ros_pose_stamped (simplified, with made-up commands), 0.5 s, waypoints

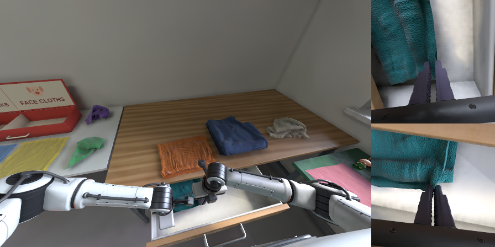R 318 -130 715, 0 10 -99, 0 -99 -10, 5. L 316 26 715, 13 0 -99, -99 0 -13, 9. Base. Head -12 42. Camera 152 -17 1369, 73 -15 -67, -21 -98 0
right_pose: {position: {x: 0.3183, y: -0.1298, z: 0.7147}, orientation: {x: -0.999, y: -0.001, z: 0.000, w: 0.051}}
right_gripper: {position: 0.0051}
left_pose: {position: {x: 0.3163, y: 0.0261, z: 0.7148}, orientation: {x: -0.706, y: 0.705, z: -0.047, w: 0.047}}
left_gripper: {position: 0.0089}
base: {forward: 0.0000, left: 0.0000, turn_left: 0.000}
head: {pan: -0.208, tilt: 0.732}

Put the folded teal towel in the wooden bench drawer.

right_pose: {position: {x: 0.3089, y: -0.1297, z: 0.7138}, orientation: {x: -0.999, y: -0.006, z: 0.000, w: 0.051}}
right_gripper: {position: 0.0000}
left_pose: {position: {x: 0.3089, y: 0.0258, z: 0.7141}, orientation: {x: -0.706, y: 0.705, z: -0.046, w: 0.046}}
left_gripper: {position: 0.0044}
base: {forward: 0.0001, left: 0.0000, turn_left: 0.000}
head: {pan: -0.206, tilt: 0.731}
